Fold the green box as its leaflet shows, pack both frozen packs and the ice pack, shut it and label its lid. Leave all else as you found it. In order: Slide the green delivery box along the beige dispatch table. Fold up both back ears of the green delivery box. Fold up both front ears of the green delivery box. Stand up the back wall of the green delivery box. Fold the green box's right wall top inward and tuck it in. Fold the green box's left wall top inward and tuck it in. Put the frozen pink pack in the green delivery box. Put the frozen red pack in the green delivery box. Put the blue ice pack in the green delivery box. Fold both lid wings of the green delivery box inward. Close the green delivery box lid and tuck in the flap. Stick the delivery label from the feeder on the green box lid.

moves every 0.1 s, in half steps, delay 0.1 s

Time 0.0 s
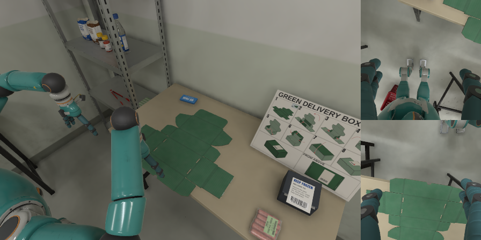C544 R455644338500600499410501543126t500425646i512574647m488574647e459614270 L379643390500600500590500456126t500575645i512426647m488426647e308595410

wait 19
R500496500 L500496500
R500484500e500490500 L500484500e503500503
R498470499e500476500 L499470497e504494506
R498458499501500498500e498466499 L501458498e504482501
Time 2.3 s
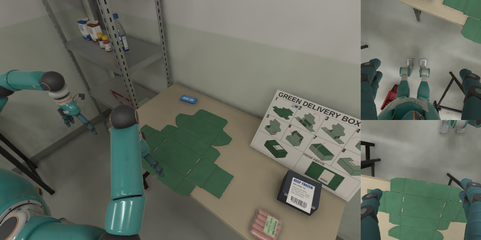C544 R455642338500600499410500543126t500425646i512574647m488574647e459613270 L379641390500600500590500456126t500575645i512426647m488426647e308595410

R501448498e497462501 L500450500503500499500e505476497
R501456498500500500500e498462499 L500456500e503474497
R500460500e497460497 L498460499e501470496
R500464500e496458494 L500464500e499468496
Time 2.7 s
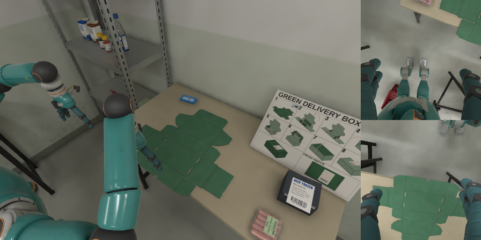C544 R455632338501600500410501543126t500425646i512574647m488574647e458605270 L379631390501600501590500456126t500575645i512426647m488426647e309590410

R500460500e494454494 L500460500e500466494
R499458497503500499500e494450492 L499458497e499464491
R499456497e492448491 L499456497e497460490
R500458500e492444493 L500456500e498458489
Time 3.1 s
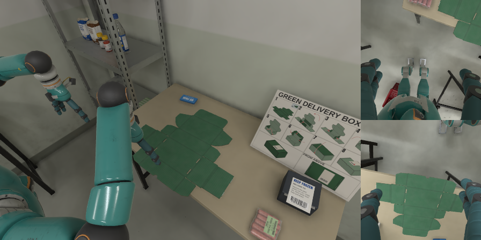C544 R455623337501600501410501543126t500425646i512574647m488574647e457595269 L379622390501600501590500456126t500575645i512426647m488426647e309583408

R500456500e490438492 L500456500502500501500e496456486
R500456500e487432489 L500456500e495454484
R500456500e481424487 L500456500e494454481
R500456500e475414485 L500458500e493456478
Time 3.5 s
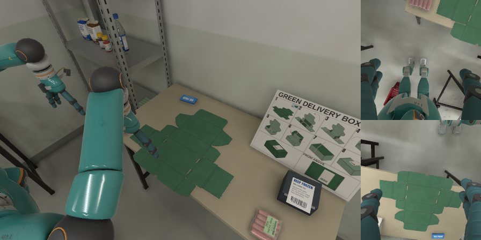C544 R455612338501600501410500543126t500425646i512574647m488574647e454577266 L379610390501600502590500456126t500575645i512426647m488426647e308570404

R500464500e467404487 L500466500498500499500e493462477
R502480501497502501500e461402489 L501480503e493470477
R503498503496502501500e468428500 L503498505497500501500e499490485
R505508504e484466505 L503508505497500501500e501504496
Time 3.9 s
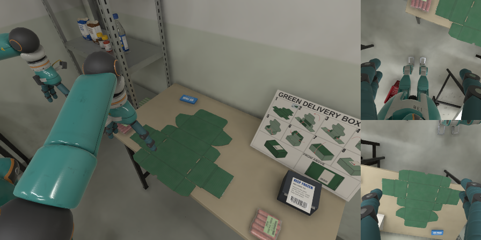C544 R455606338500600500410500543126t500425646i512574647m488574647e448561264 L379605390501600501590500456126t500575645i512426647m488426647e307565400

R504510501497500501500 Le503512505
hold
hold
hold
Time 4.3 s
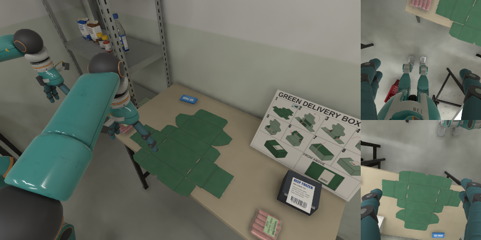C544 R455608338500600499410500543126t500425646i512574647m488574647e446557265 L380607391500600500590500456126t500575645i512426647m488426647e307566400

B500499500
B503497499
B506493497
B509489495
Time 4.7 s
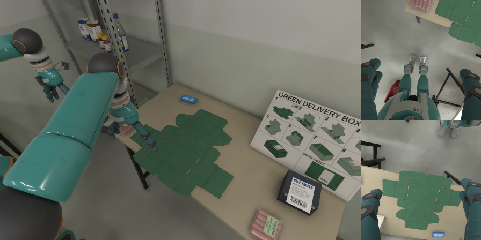C544 R456607338500600499410500543126t500425646i512574647m488574647e446557265 L380606390500600500590500456126t500575645i512426647m488426647e308566400

B512485494
B515481492
B518477491
B521474490
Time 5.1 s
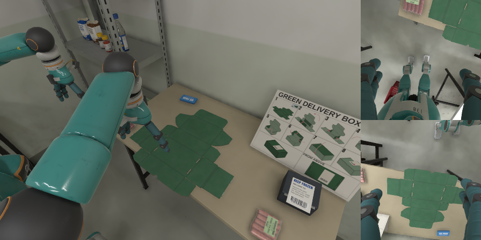C544 R466607337500600499411500545126t500425646i512574647m488574647e453557265 L391606391500600500589500454126t500575645i512426647m488426647e317565402

B523472489
B525469487
B527467486
B528465486
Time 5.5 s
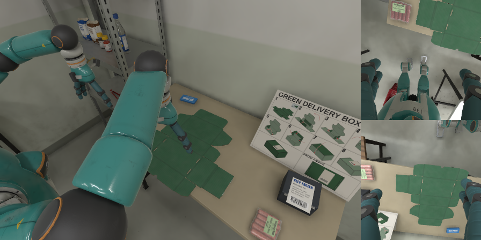C544 R483607336500600499413500549126t500425646i512574647m488574647e467557264 L411606393500600500587500451126t500575645i512426647m488426647e336565405

B529463485
B530462485
B531461484
B531461484
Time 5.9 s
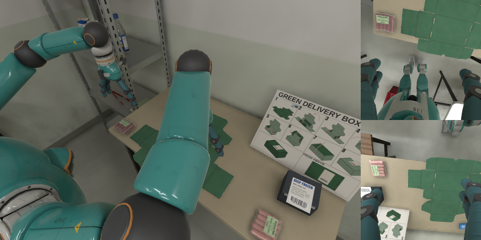C544 R505607333500600499415500552126t500425646i512574647m488574647e486557262 L435606393500600500585500447126t500575645i512426647m488426647e361565409

B531461484
B531462485
B530463485
B529464485
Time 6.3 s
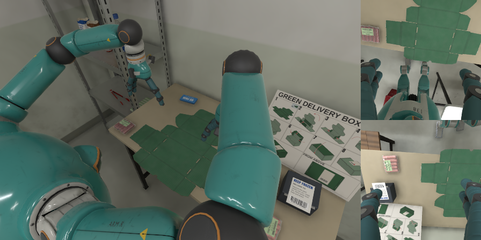C544 R528607329500600499417500556126t500425646i512574647m488574647e505557259 L461606392500600500582500443126t500575645i512426647m488426647e387565411

B527466486
B525468487
B524471488
B522474489
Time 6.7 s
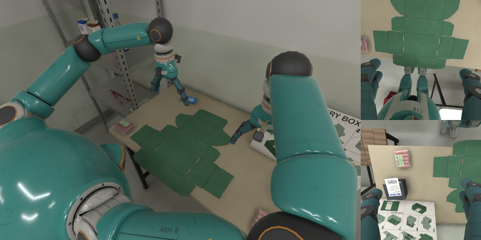C544 R547607324500600499420500560126t500425646i512574647m488574647e522557255 L483606390500600500580500440126t500575645i512426647m488426647e411565413

B519477491
B516480492
B513483493
B510487495
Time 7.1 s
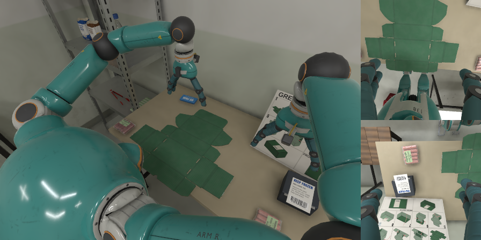C544 R560607321500600499422500562126t500425646i512574647m488574647e534557252 L498606389500600500578500438126t500575645i512426647m488426647e427565413

B507491497
B504496498
hold
hold
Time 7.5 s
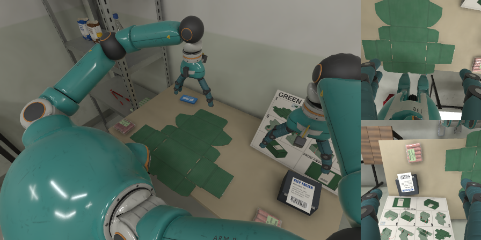C544 R565607320500600499422500563126t500425646i512574647m488574647e538557251 L503606388500600500578500437126t500575645i512426647m488426647e434565413

hold
hold
hold
hold
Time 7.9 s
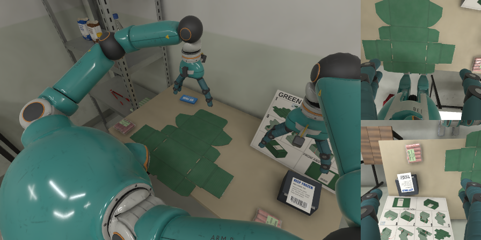C544 R564607320500600499422500563126t500425646i512574647m488574647e538557251 L502606388500600500578500437126t500575645i512426647m488426647e434565413

hold
Rt500503500i500497500m500497500 L461530521499500497500t500497500i500503500m500503500
R500498500t500512500i500489500m500489500 L423564539496500494500t500488500i500512500m500512500
Ri500488500m500488500 L414590547494500494500t500488500i500512500m500512500
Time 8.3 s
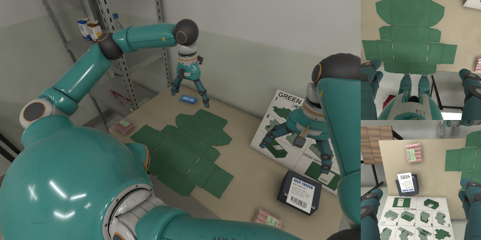C544 R564607319500600499422500563126t500427646i512571647m488571647e538557251 L497611391502600500578499437126t500573646i512428647m488428647e431567416

Rt500510499i500489499m500489499 L430600539494500494500t500490500i500511500m500511500
R501498498t500507499i500490499m500490499 L444610529495500496500t500493500i500511500m500511500
Rt500506500i500489500m500489500 L452616524495500496500t500494500i500511500m500511500
R502498501t500506500i500488500m500488500 L457618521496500494500t500495500i500511500m500511500
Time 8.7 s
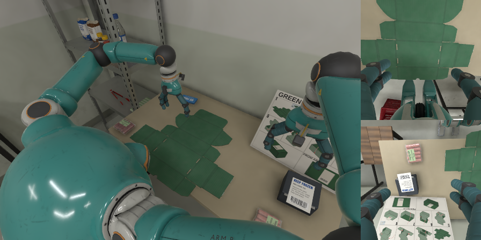C544 R564607320500600499422500563098t500441645i512556646m488556646e538557251 L483633398506600495577492437098t500559646i512444647m488444647e412580430

R499498502t500506500i500487497m500487497 L459620522496500494500t500494499i500511498m500511498
Rt500508500i500488493m500488493 L461622521496500494500t500493500i500511494m500511494
R500498500t500508500i500487486m500487486 L464622519496500494500t500492499i500512488m500512488e450560510
Rt500509498i500488487m500488487 L466622518496500494500t500491498i500512486m500512486e454558505
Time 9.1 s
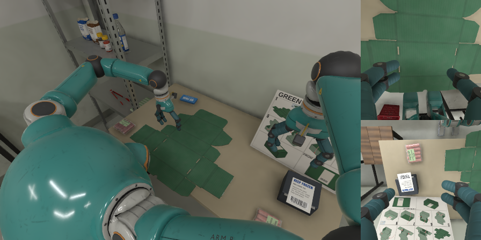C544 R564606320500600499422500563074t500449646i512539642m488539642e538557251 L474660403511599492577487437075t500552646i512459643m488459643e400595435

R500498500t500509494i500489491m500489491 L469614517496500494500t500491495i500511490m500511490
R500498500t500509491i500490497m500490497 L480572510t500491491i500511495m500511495
Rt500511487i500494499m500494499 L492524504t500490488
Rt500511489i500496500m500496500 Lt500489489
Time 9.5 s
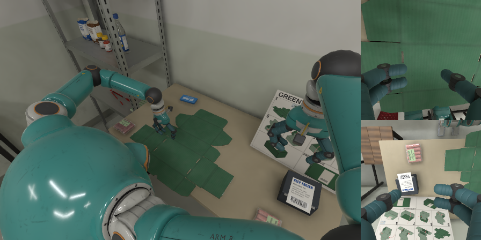C544 R564606320500600499422500563048t500461638i512525631m488525631e538557251 L469679406514598489576483438049t500539639i512473631m488473631e392606436

Rt500509493 Lt500491493
Rt500507498 Lt500493497
R501500498t500506500 Lt500494499
R504502495500498500500t500497502i500498499m500498499 Lt500505503i500502499m500502499
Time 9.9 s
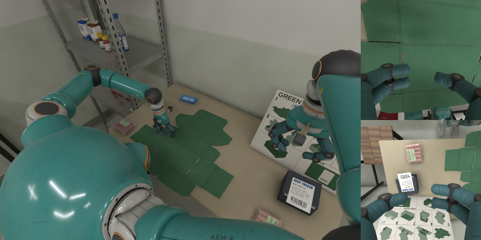C544 R564606320500600499422500563034t500473629i512523631m488523631e538556251 L469679406514598489576483438034t500528629i512476631m488476631e392606436

R508502490502496501500t500502500i500500499m500500499 Lt500497500i500501500m500501500
R509504486503494499500i500501500m500501500
R512506483503490499500i500501501m500501501
R513508479502488501500e501516479
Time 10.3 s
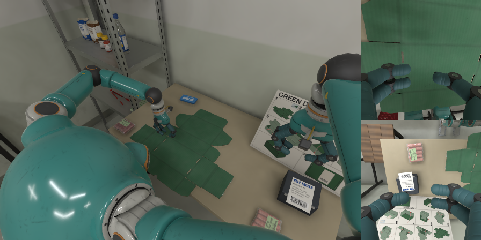C544 R566607318500600501420500560031t500475630i512523630m488523630e538558249 L469678406514598489576483438031t500525630i512477631m488477631e392606436

R517510476504484501500t500501500e500516477
R517514476506482500500e503524473
R517518476506478500500e505532472
R517526476506476502500e508538475
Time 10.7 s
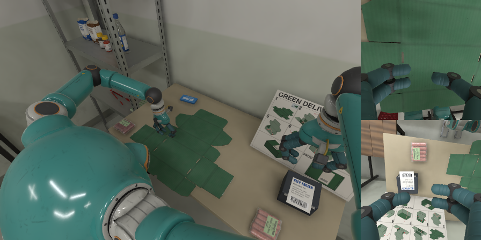C544 R570610312499600505412497547031t500476630i512523631m488523631e539565243 L469678406514598489576483438030t500524629i512477631m488477631e392606436

R515532482506472502500
R513536487506468502500
R510542495508464503500e518554485
R505546504508458503500e522564493
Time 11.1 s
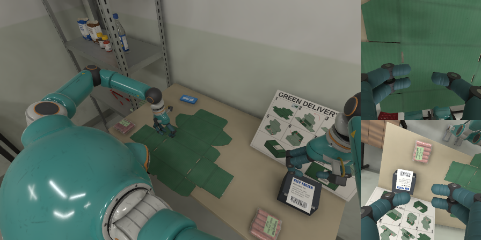C544 R572616309496600508404494529031t500476630i512523631m488523631e541571239 L469678406514598489576483438030t500524629i512477631m488477631e392606436

R500552519510450501500e528570505
R494554530510448501500e526566511
R486552540508446501500e526558522
R479556554510442501500e528558535 Le502504501
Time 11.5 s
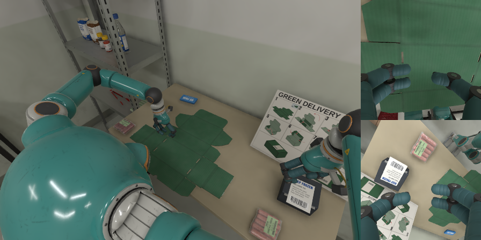C544 R571627314490599513401491491031t500476630i512523631m488523631e546585240 L469678406514598489576483438030t500524629i512477631m488477631e392606436

R472560575515438501500e529554546
R462562588517438499500e527548551
R450566597518438498500e526546560
R441562600518438498500e524540567
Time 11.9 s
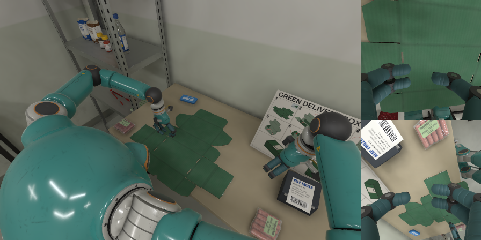C544 R564641331482597517415494447031t500476630i512523631m488523631e552597249 L469679406514598489576483438030t500524629i512477631m488477631e392606436

R432548600518436496500e520526570
R425544597517434493500e517520575
R418542593516432491500e515516581
R416532586517432489500e511504580
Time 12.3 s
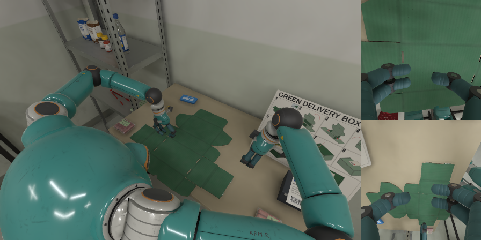C544 R548652353477595519451506413031t500476630i512523631m488523631e557604265 L469678406513599489577483438030t500524629i512477631m488477631e392606436

R413534576514434490500e506500580
R414526568515436488500e503492579
R415522558513438487500e498486575
R419524546511440487500e495484572
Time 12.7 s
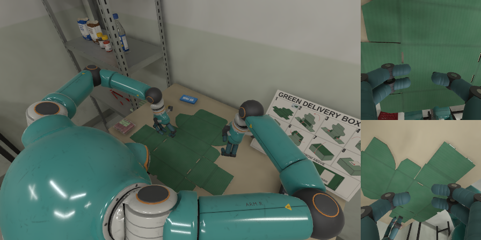C544 R529658369476596517500518402031t500476630i512523631m488523631e558604283 L469678406514599489576483438030t500524629i512477631m488477631e392606436

R426518538511444487500e492478567
R433522530509446486500e491478563
R441518524507450485500e489476557
R450514517506456487500e487474551
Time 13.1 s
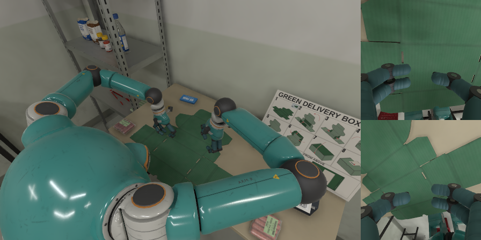C544 R514663376479597514543522412031t500476630i512523631m488523631e557600298 L469679406513598489577483438030t500524629i512477631m488477631e392606436

R458514511504460489500e487474544
R466514507503466491500e487478538
R472510507503472491500e489480532
R479508506503476492500e489484526
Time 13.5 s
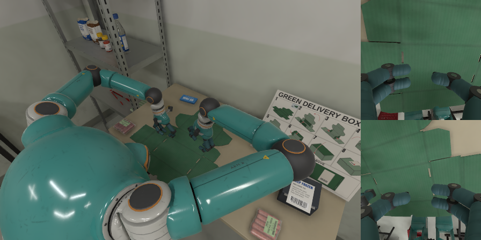C544 R505666379484598512567520429031t500476630i512523631m488523631e554595308 L469678406514599489576483438030t500524629i512477631m488477631e392606436

R485508501500482494500e492488518
R491502501501488496500e494490511
R494504500501494498500e498496506
hold
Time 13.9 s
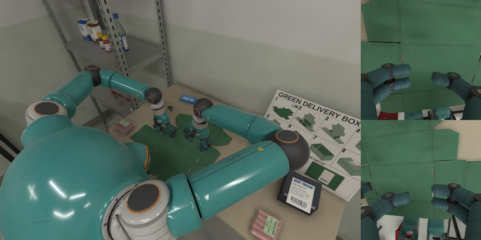C544 R502667379486598511576518438031t500476630i512523631m488523631e552592313 L469678406514598489576483438030t500524629i512477631m488477631e392606436

hold
hold
R500508500
R500544500
R501576498
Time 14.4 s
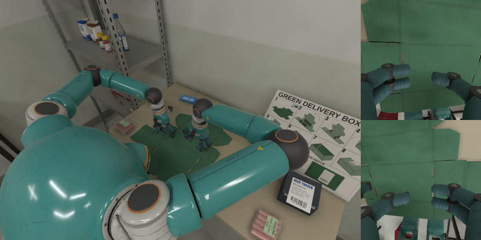C544 R502668379487598511576517438031t500476630i512523631m488523631e552592313 L469678406514598489576483438030t500524629i512477631m488477631e392606436

R503558499
R502520501
hold
hold
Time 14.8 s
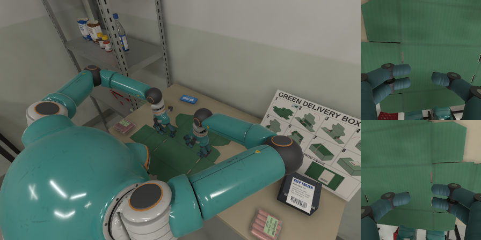C544 R502678379486598511576517438031t500476630i512523631m488523631e552598314 L469678406514598489576483438030t500524629i512477631m488477631e392606436

R493530502500498500500 L496528501
R487558502 L493556502
R485570501500498500500 L490566503
R487562502 L492556504
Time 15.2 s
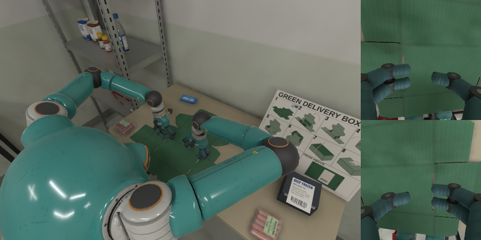C544 R500685379486598510577517439031t500476630i512523631m488523631e551602316 L468684406513598489577483438030t500524629i512477631m488477631e391609436

R492550499500498500500 L496544501500502500500
R496536499e493516508 L498532499
R500528500 L500526500
R500524500 L499522502
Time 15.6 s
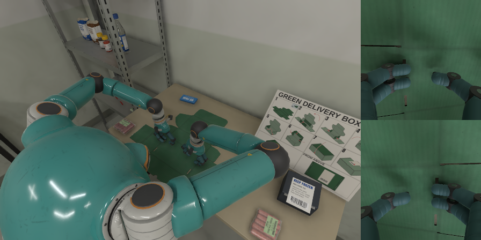C544 R498696379486598510578517440031t500476630i512523631m488523631e549609318 L467694406513598489576483437030t500524629i512477631m488477631e391615435

R500518500 L500514500
Li500499501m500499501
L501512498i500498502m500498502
Ri500502503 Li500497503m500497503
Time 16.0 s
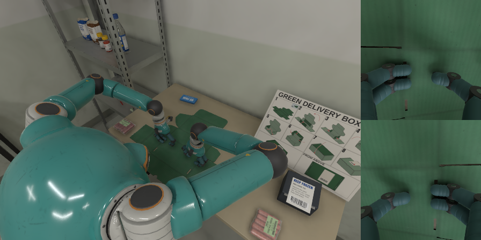C544 R499697379487599510578517440029t500476630i512522629m488521628e548609318 L467696406513599490576483437028t500524629i512479629m488479628e391616434

R499514502m500503504 L503510499m500497504
R508512507i500503504 L511510504i500496504
R519508513m500504505 L522508510m500496504
R537508523i500504504 L539508522i500496505m500496505
